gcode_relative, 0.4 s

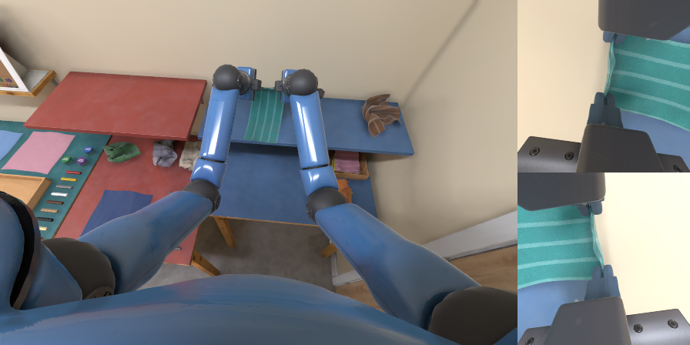R 761 -7 1243, 74 20 -64, 65 3 76, 3. L 760 89 1242, 73 -25 -63, -65 2 -76, 3. Base. Camera 98 7 1755, 51 6 -86, 11 -99 0

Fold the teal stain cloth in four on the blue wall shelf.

T1 G91 G1 X1.9 Y0.2 Z-0.8 A0.0 B0.0 C0.0 S0.0
T2 G91 G1 X1.9 Y0.4 Z-0.2 A0.0 B0.0 C0.0 S0.0
